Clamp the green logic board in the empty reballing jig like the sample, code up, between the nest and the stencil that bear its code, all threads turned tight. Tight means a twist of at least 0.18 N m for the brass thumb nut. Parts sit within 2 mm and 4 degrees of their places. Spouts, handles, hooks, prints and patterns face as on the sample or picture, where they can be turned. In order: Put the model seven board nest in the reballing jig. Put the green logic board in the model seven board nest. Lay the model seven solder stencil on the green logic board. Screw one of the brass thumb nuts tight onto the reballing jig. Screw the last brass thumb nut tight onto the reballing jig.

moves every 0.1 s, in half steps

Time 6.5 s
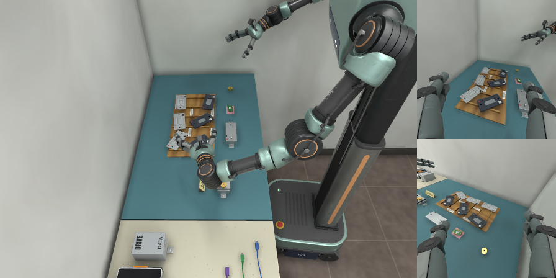C548 R525707583420546462452488587126t500425646i512574647m488574647e639638596 L476718448476518595597500524126t500575645i512426647m488426647e561671397

R502498498 L502498498
hold
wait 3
R504496498
hold
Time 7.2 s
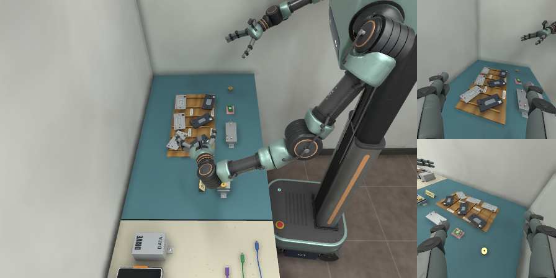C548 R524707583420546462452488587126t500425646i512574647m488574647e639638596 L476718448476519595597500524126t500575645i512426647m488426647e561671397

hold
hold
hold
B501500505
B504501516
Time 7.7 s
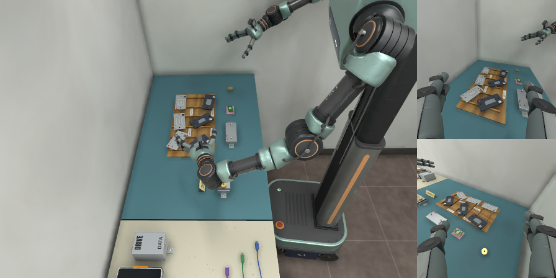C548 R524706582420546461451488587126t500425646i512574647m488574647e638638596 L477718446475519595597500525126t500575645i512426647m488426647e561671396

B507502533
B511503549
B513504561
B515505568
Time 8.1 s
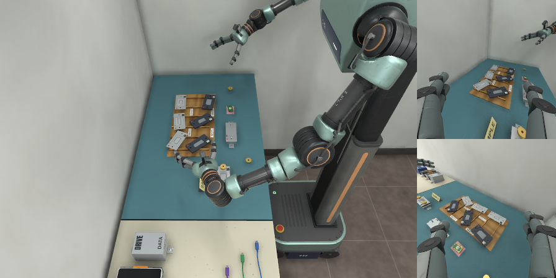C548 R507706569425546452441488580126t500425646i512574647m488574647e618638596 L476718429464519592593500536126t500575645i512426647m488426647e566670389

B516505574
B516505572
B515505568
B513504559
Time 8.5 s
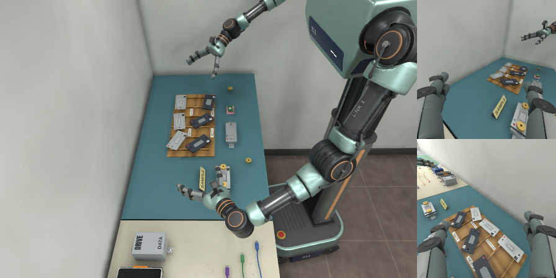C548 R479707538438547436425488565126t500425646i512574647m488574647e585638591 L481718394444519581582500557126t500575645i512426647m488426647e577671377

B510503546
B506502531
B503501515
hold
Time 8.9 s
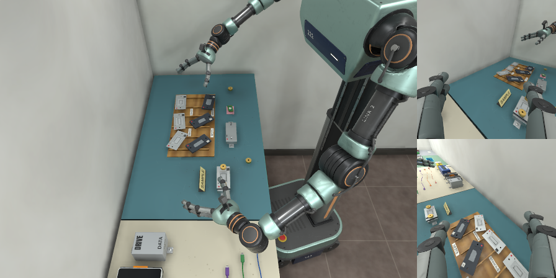C548 R472706526443547432420488559126t500425646i512574647m488574647e570637586 L485718383438518577578500563126t500575645i512426647m488426647e584671372

hold
hold
hold
hold
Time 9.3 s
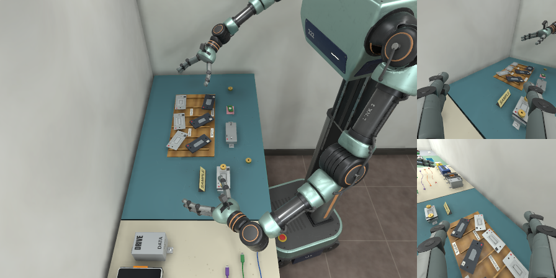C548 R472707527443546432420488559126t500425646i512574647m488574647e570638586 L485718383438519577578500563126t500575645i512426647m488426647e583671372

hold
hold
hold
hold
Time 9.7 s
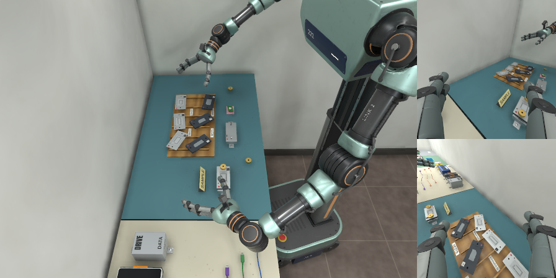C548 R472706526443546432420488559126t500425646i512574647m488574647e570638586 L485718383438519577578500563126t500575645i512426647m488426647e583671372

hold
R502496500e496496504 Le502508500
Re490490510 L502496498e508518500
Re486486514 Le512526500
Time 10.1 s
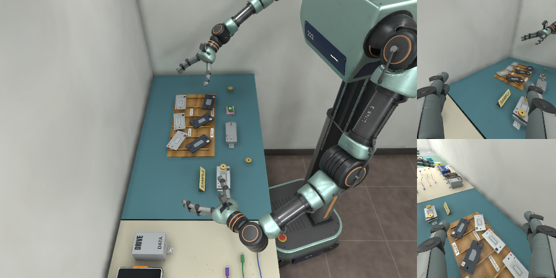C548 R472706527443547432420488559126t500425646i512574647m488574647e569637587 L485718383438519577578500563126t500575645i512426647m488426647e584672372

Re482484514 L502498500e512526500
Re482484512 Le510524500
R504498500
Re492494504
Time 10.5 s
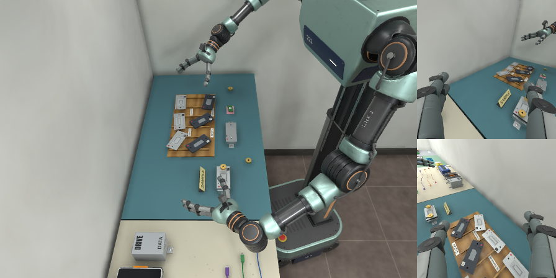C548 R472707526443547432420488559126t500425646i512574647m488574647e566634590 L485718383438519577578500563126t500575645i512426647m488426647e586677372

hold
hold
hold
R508512508504500500500t500506500i500494500m500494500
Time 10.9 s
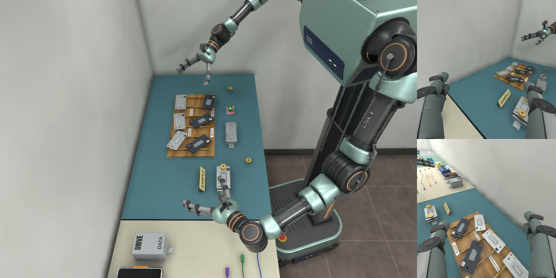C548 R472707527443547432420488559126t500425646i512574647m488574647e566633590 L485718383438519577578500563126t500575645i512426647m488426647e587677372

R514528518508500498500t500512500i500488500m500488500
R521540524518498494500
R523544525528496491500t500510499i500490499m500490499
R521540524532496491500t500507500i500489500m500489500
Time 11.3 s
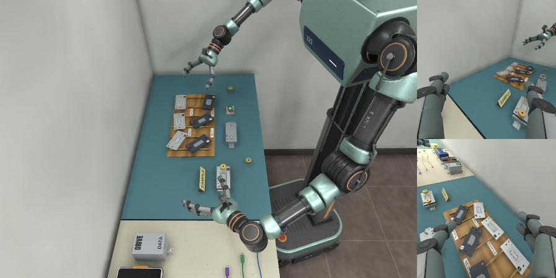C548 R475716532447558439418484555104t500439646i512560647m488560647e567635590 L485718383438519577578500563126t500575645i512426647m488426647e587677372

R519534522532496491500t500506500i500489500m500489500
R516532520530496491500t500505500i500488500m500488500
R516534520530494489500t500506499i500489498m500489498
R519536522532494489500t500507500i500488494m500488494
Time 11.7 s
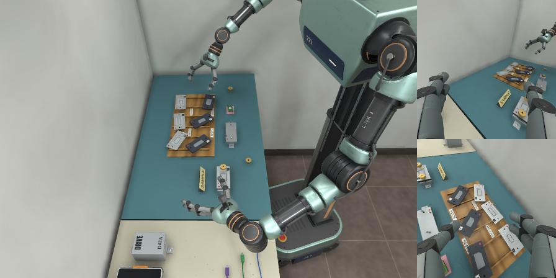C548 R478724536453573451415478548082t500446645i512546646m488546646e568636589 L485718383438519577578500563126t500575645i512426647m488426647e587677372

R519538524534494489500t500508500i500493496m500493496
R521546526538492487500t500509499i500494494m500494494
R519548528540492485500t500509496
R521550530542492483500t500509492
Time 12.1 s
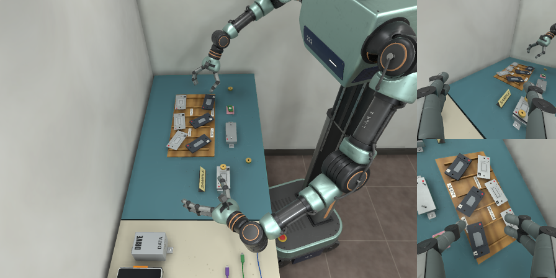C548 R482734542463588470411475537064t500456643i512537639m488537639e570645586 L485718383438519577578500563126t500575645i512426647m488426647e587677372

R521550530542490483500t500504501i500496498m500496498
R521552528540490481500t500498502i500501499m500501499
R521552526540490481500t500502497i500501500m500501500
R521552528538490481500t500510497i500496500m500496500
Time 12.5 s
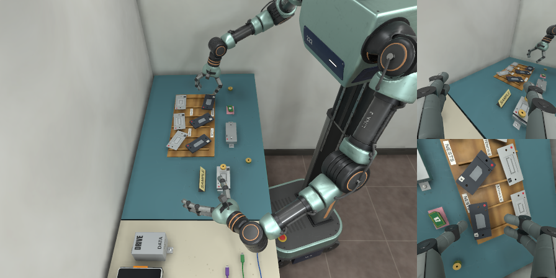C548 R487745548477597493405479524060t500460641i512537638m488537638e572660575 L485718383438519577578500563126t500575645i512426647m488426647e587677372

R521554526534490483500t500501497i500501500m500501500
R518548520522492487500t500499498
R512538512512496494500t500497497
R508520506 L504498500
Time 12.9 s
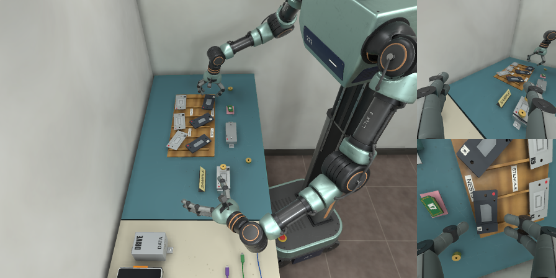C548 R489755552485599506403484518059t500461638i512537638m488537638e572669565 L485718383438519577578500563126t500575645i512426647m488426647e587677372

R502506502502500500500
hold
R502498500
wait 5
R504496500
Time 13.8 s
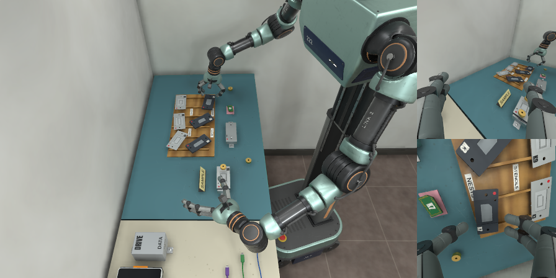C548 R490755552485599506403484517059t500461637i512538638m488538638e572670564 L485718383438519577578500563126t500575645i512426647m488426647e587677372

hold
hold
hold
R498510502498500496500
R494524504496500492500
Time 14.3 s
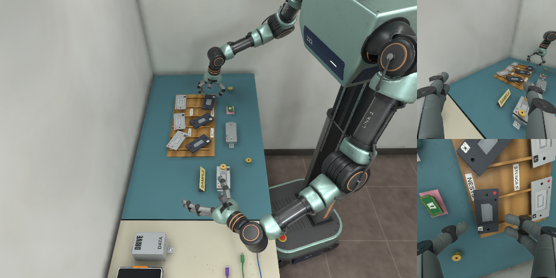C548 R490756552486599506403485518059t500461637i512538638m488538638e571670564 L485718383438519577578500563126t500575645i512426647m488426647e587677372

R488538506494500486500
R488544506494500480500
R490544504494500482500
R496538502496500488500
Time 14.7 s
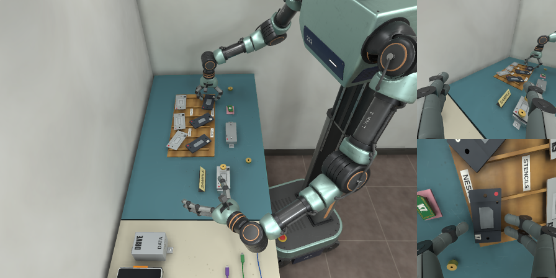C548 R487764553497600501402497518059t500461637i512538638m488538638e562674556 L485718383438519577578500563126t500575645i512426647m488426647e587677372

R500528502498500494500
R504520500
hold
R502502500
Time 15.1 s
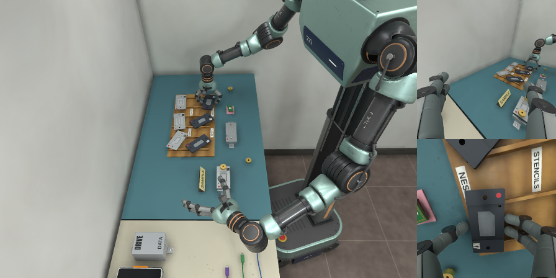C548 R487769554500600500402500518059t500461637i512538638m488538638e559675553 L485718383438519577578500563126t500575645i512426647m488426647e587677372

hold
hold
hold
hold
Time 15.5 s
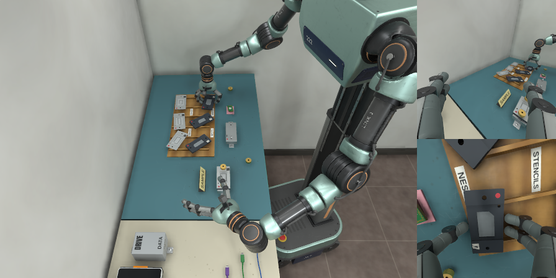C548 R487769554500600500402500518059t500461637i512538638m488538638e559675553 L485718383438519577578500563126t500575645i512426647m488426647e587677372

hold
R504500500
R502502500
R502502500
hold
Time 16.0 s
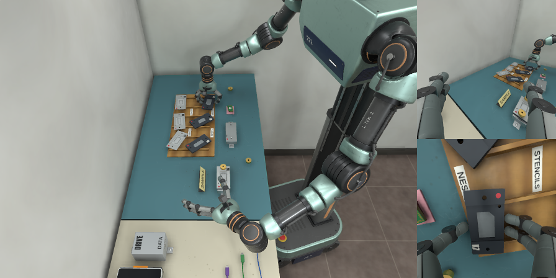C548 R487770554500600500402500518059t500461637i512538638m488538638e558675552 L485718383438519577578500563126t500575645i512426647m488426647e587677372

hold
Rt500502498i500496495m500496495
Rt500505493i500495493m500495493
hold
Rt500503498i500501501m500501501
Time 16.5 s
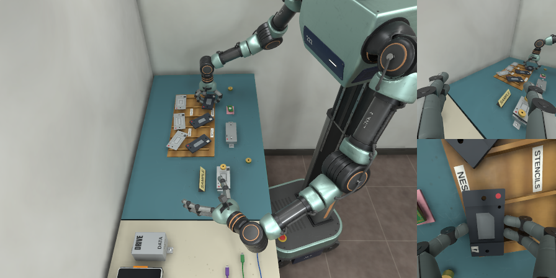C548 R487770554500600500402500518053t500464632i512534632m488534632e558675552 L485718383438519577578500563126t500575645i512426647m488426647e587677372

Rt500502504i500499503m500499503
Ri500498502m500498502
Rt500502502i500495499m500495499
Rt500504499i500496498m500496498
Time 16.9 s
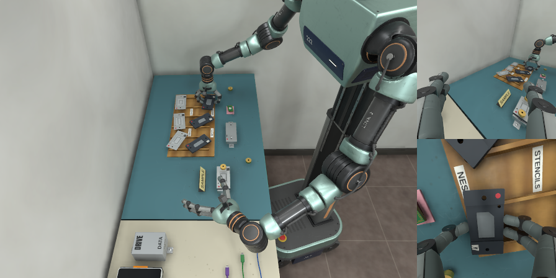C548 R487770554500600500402500518054t500463636i512534635m488534635e558675552 L485718383438519577578500563126t500575645i512426647m488426647e587677372

Rm500496498
Rt500505497
hold
R502494500t500504498m500498499
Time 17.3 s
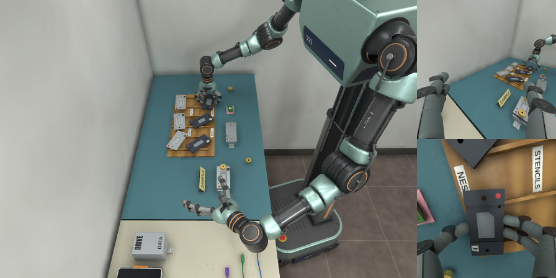C548 R487770554500600500402500518053t500464635i512534634m488534634e558675552 L485718383438519577578500563126t500575645i512426647m488426647e587677372

R502480498
R504466496
R514452480500498500500
R525446457500496500500
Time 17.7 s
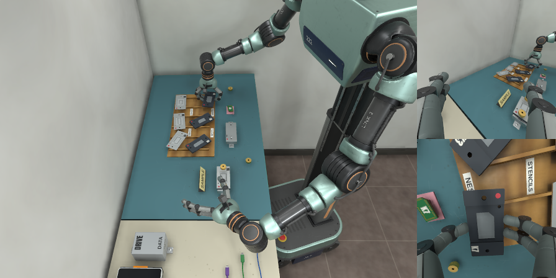C548 R489763551500600501401500517053t500464634i512534634m488534634e561674556 L485718383438519577578500563126t500575645i512426647m488426647e587677372

R536454429498494500500
R546468411498492500500
R552482399500492500500
R554492395500492500500
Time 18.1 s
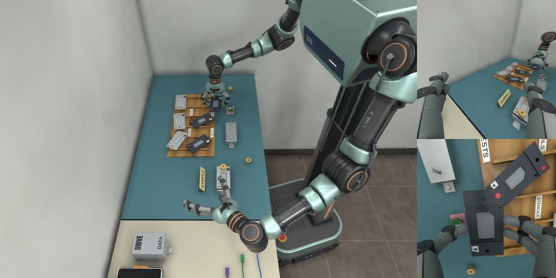C548 R498757532499600500401499512053t500464634i512534634m488534634e571677553 L485718383438519577578500563126t500575645i512426647m488426647e587677372

R552498395500492498500
R552498399500492498500
R552498399500492500500
R550500403500492500500
